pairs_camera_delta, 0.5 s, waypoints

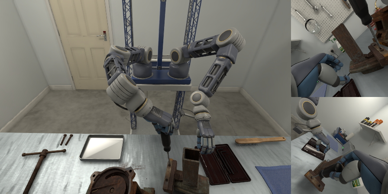R 69 123 532, 19 82 55, 94 1 -34, 15, tips 13 20 104, 13 57 105, 5 38 53, -9 36 47. L 235 216 631, -8 98 17, -8 -17 98, 30, tips 13 -18 105, 18 -61 105, 3 -60 105, -10 -61 102. Camera 667, 0 -82 -57

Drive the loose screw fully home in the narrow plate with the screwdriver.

R: position x=+1 y=+3 z=+3 rotation rx=+0.0 ry=+0.1 rz=+0.1 grip=-14 thumb thumb_x=+4 thumb_y=+34 thumb_z=-15 index index_x=+6 index_y=-34 index_z=-17 middle middle_x=+0 middle_y=+0 middle_z=+0 ring ring_x=+0 ring_y=+0 ring_z=+0 | L: position x=+1 y=+0 z=+0 grip=-1 thumb thumb_x=+0 thumb_y=+1 thumb_z=+0 index index_x=+0 index_y=+0 index_z=+1 middle middle_x=+0 middle_y=+0 middle_z=+0 ring ring_x=+0 ring_y=+0 ring_z=+0
